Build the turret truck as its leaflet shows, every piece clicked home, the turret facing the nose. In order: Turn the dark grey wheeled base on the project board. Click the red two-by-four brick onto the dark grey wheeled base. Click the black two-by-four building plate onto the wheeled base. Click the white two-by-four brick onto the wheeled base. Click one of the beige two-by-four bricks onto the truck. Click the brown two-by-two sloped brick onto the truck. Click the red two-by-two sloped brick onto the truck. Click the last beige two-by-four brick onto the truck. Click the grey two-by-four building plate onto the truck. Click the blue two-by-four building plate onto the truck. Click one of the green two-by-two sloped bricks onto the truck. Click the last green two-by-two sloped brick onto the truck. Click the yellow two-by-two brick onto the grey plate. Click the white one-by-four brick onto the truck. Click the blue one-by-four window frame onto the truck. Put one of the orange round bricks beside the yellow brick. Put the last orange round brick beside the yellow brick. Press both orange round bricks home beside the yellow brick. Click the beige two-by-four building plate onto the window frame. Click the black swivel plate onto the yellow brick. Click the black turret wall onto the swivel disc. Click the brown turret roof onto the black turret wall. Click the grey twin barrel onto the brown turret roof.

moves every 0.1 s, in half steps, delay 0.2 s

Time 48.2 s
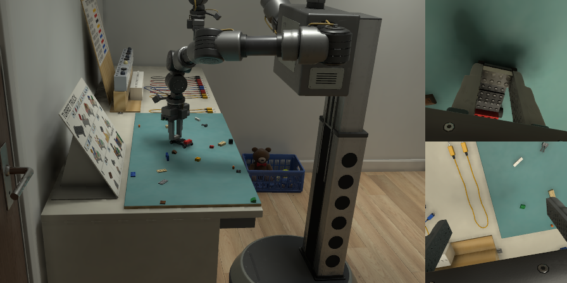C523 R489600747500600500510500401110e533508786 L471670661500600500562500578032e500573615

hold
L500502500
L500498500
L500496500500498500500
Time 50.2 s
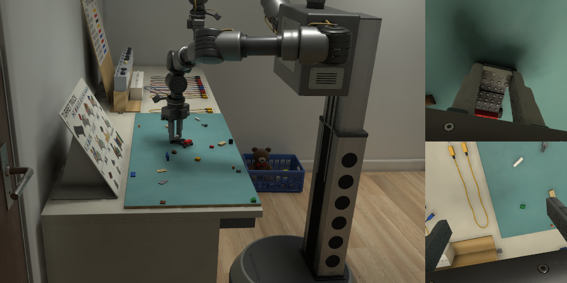C523 R489600747500600500510500401110e533508786 L471670661500600500562500578032e500573615

hold
hold
L500496500
L500486500
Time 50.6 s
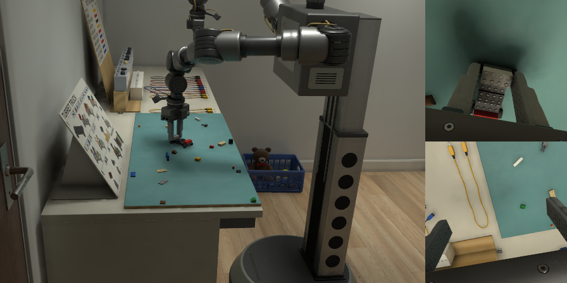C523 R488600747500600500510500401110e533508786 L471670661500600500562500578037e500573615

L500476500
L500482500
hold
hold
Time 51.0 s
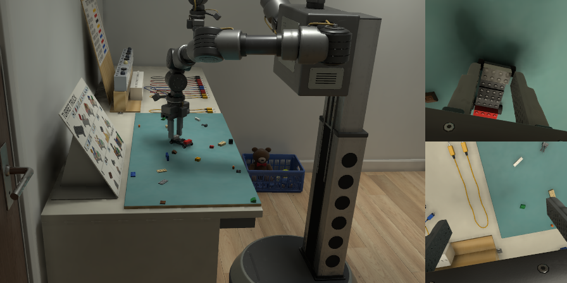C523 R488600747500600500510500401110e533508786 L471667662500600500562500578037e500571615

L500500500500500500480
hold
hold
hold
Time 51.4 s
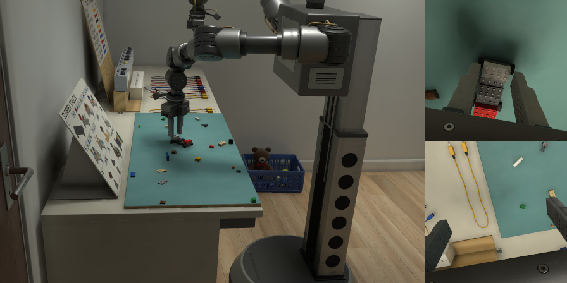C523 R488600747500600500510500401110e533508786 L471667662500600500562500578031e500571615

L500500498
L500506498
L500514500
L500520500
L502528498
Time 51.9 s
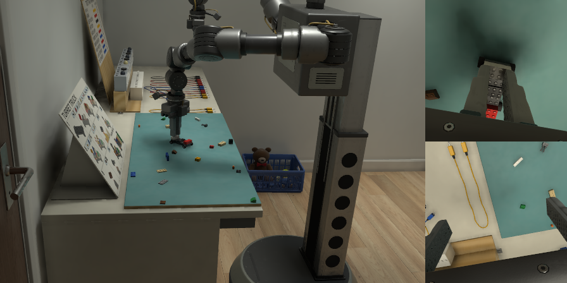C523 R489600747500600500510500401110e533508786 L471667661500600500562500578017e500571615

L502530498
hold
hold
L502514498
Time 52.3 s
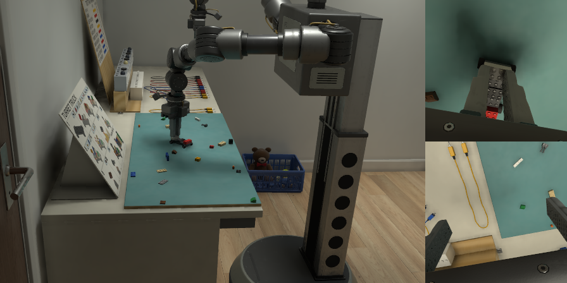C523 R489599747500600500510500401110e533507786 L471668662499600500562501578017e500572615

L503500497
L502488492500498498500
L502476480500496500505
L505470458500494500500e491470455
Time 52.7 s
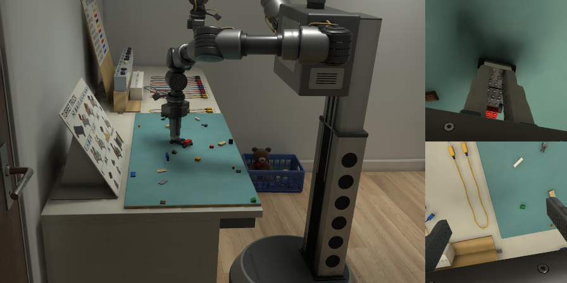C523 R489600747500600500510500401110e533508786 L471668661500600500562500578017e500572615

L508474436500492500500
L509486414500488500500
L507494401500486500500
L508500397500482498500
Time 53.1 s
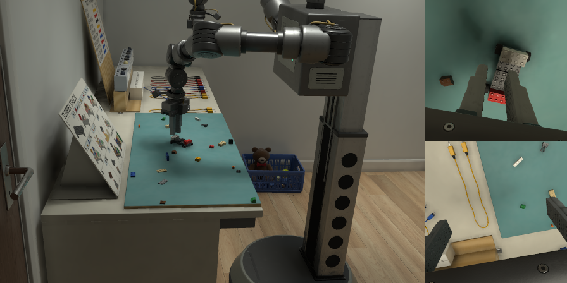C523 R489600747500600500510500401110e533508786 L472663653500600500559500581022e499567605

L510500396500478498500
L512500396500476500500
L512500396500478500500
L510500396500480498500
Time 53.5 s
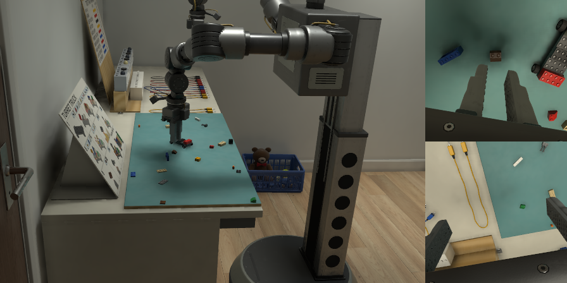C523 R488600747500600500510500401110e533508786 L474662632500600500548500588022e500565584

L510500398498482498500
L508500406498484500500e526490426
L509500420500488500500e528490439
L506500436500490500500
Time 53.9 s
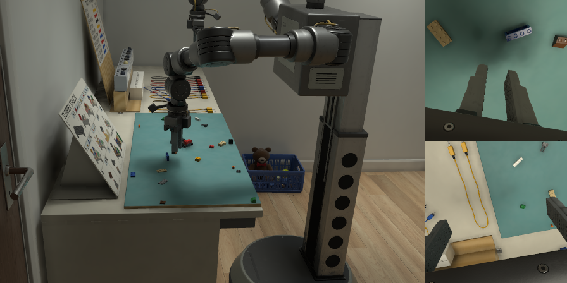C523 R488600747500600500510500401110e533508786 L476662610500600500534500594022e505565564

L505502450500494500500
L502504470500496500500
L501510484
hold
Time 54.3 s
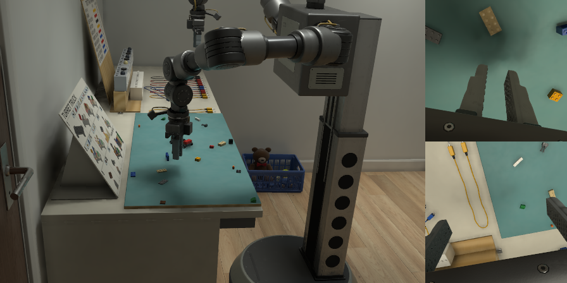C523 R489600747500600500510500401110e533508786 L477662596500600500527500596022e510564553

hold
hold
hold
hold
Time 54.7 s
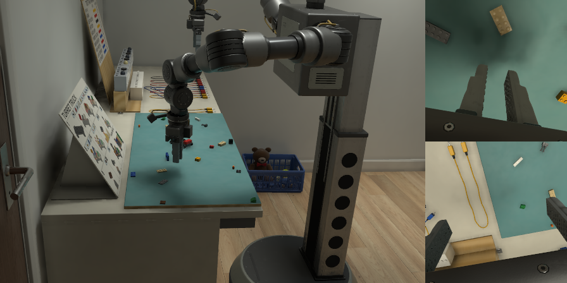C523 R488600747500600500510500401110e533508786 L477663593500600500526500597022e511565552

R500500502
R500498508
R502498519500502502500
R504498528499504504500e524502520
R506498536497506503500e531504525
R507498544497506505500e536506530
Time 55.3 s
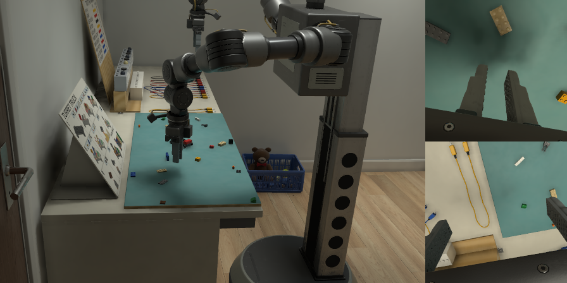C523 R488599749500600500510500400110e534508787 L477663594500600500526500597022e511565552

R509502551497506505500e541512538
R514506556497506505500e546518541
R518510559495508505500e552522544
R520514558492508507500e555530547
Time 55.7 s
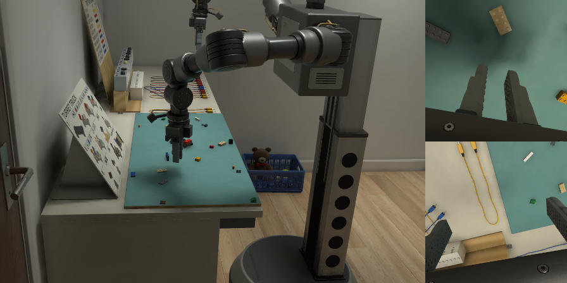C523 R490599758496600498506498400110e542509794 L477663594500600500526500597022e511565552

R525522555490506506500e556540551
R528530551489504506500e556550551
R529540545489502504500e553556548
R529550535487500503500e549564546
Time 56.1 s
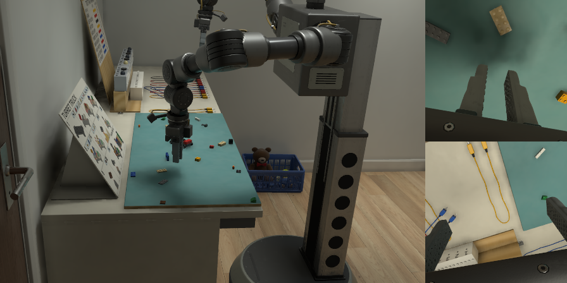C523 R495603770492599492501492400110e554516804 L477663594500600500526500597022e511565552

R528558521485496503500
R525564506483492504500
R523572489483488504500e525596536
R519576471483484502500e508600528
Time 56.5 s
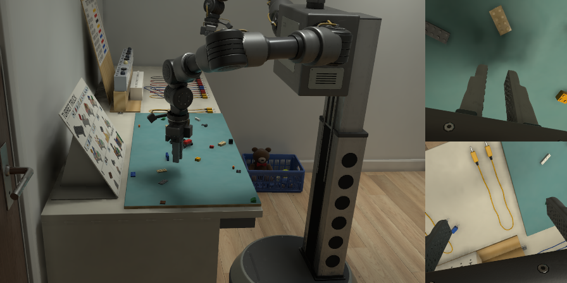C523 R501613778489598482502482402110e564530814 L477663594500600500526500597022e511565552

R515576452481480502500e496600520
R508574436481474504500e483602511
R503570421482470506500e468602505
R497562409484464507500e456596496
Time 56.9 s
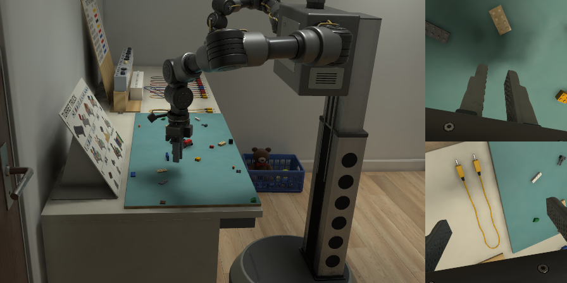C523 R505628772489594467513469406110e567551820 L477663594500600500526500597022e511565552

R495554401486460507500e439586487
R496548397490456508500e429578476
R495538392492452510500e417566468
R496532395495450513500e414546463
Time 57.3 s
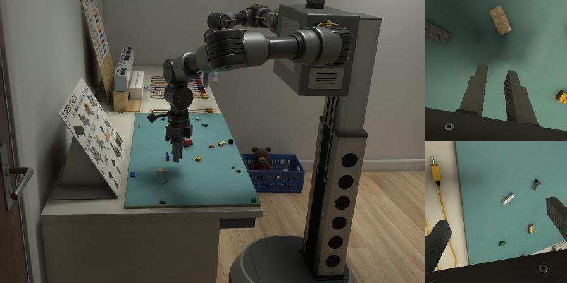C523 R504642754495589454538459417110e558572820 L477663594500600500526500597022e511565552

R497524403499448514500e411530458
R499516410501446515500e406516451
R499512420505448515500e407500447
R498508434508448518500e412490444
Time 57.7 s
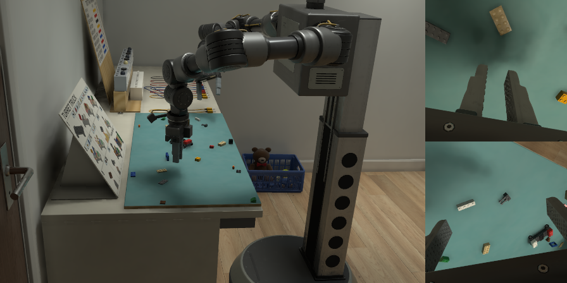C523 R503649732506587451569461439110e539583812 L477663594500600500526500597022e511565552

R497506446510448519500e415476440
R496504460515450518500e421468440
R492500472517454518500e427458439
R490500481517456518500e439454444
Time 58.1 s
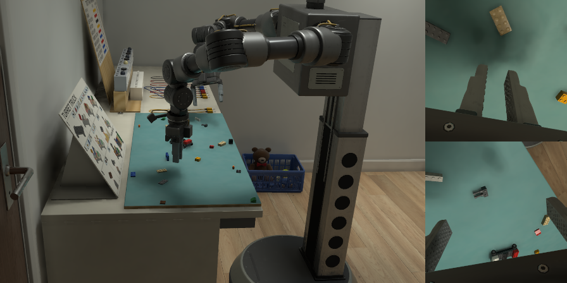C523 R503652717513590459591473469110e520581800 L477663594500600500526500597022e511565552

R488498491519458516500e446450445
R485494501519462516500e452444449
R484492507519468514500e461446453
R483492511519472514500e468450458
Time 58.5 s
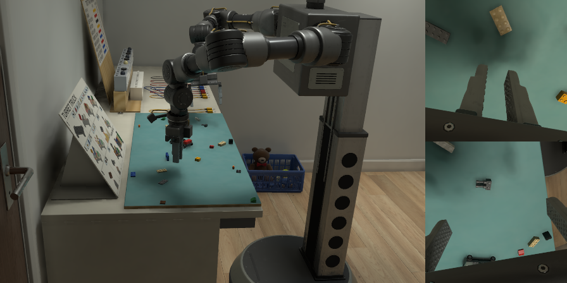C523 R501652713512596475599488499110e506572788 L477663594500600500526500597022e511565552

R481492514518474512500e474452458
R482492515516478510500e481460467
R483490513512482509500e486462468
R487492512510486508500e491470477
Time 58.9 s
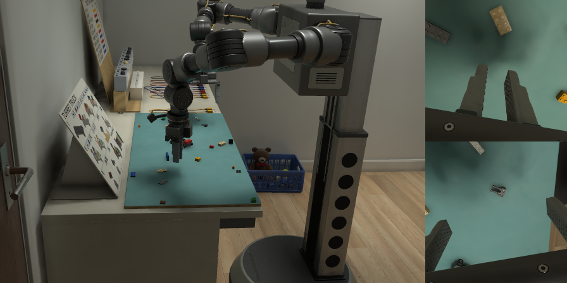C523 R497650715506599490598497520110e500561778 L477663594500600500526500597022e511565552

R490492510509490506500e493478484
R494494509505494503500e497486487
hold
R500500502502500500500
